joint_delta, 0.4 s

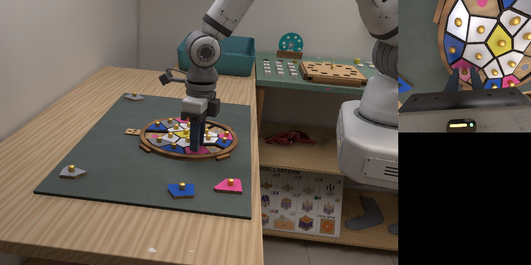R joints -26 36 113 0 31 29, 496 216 38, -1 0 -100, -5 -100 0, 24. Torso joints 511. Camera 269 1085 447, 23 -89 -39, -96 -28 7

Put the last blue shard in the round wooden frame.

R461478474498545498508
